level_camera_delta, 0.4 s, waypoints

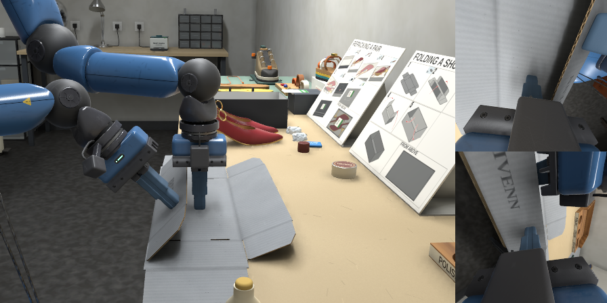R -89 303 787, 71 70 5, 70 -71 5, 0. L -46 344 883, 1 100 0, -100 1 -7, 0. Camera 1158, 0 27 96, 100 -2 0

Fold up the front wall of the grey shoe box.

R499495499500500501540 L497509501500500501500
